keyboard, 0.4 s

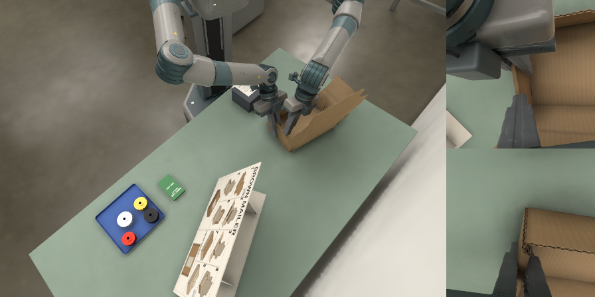R 180 974 586, 24 88 -41, 86 0 51, 9. L 207 910 553, -20 96 -21, 82 28 49, 0. Base. Camera 1000, -4 88 47, 100 5 0

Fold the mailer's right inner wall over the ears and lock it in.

R> z4
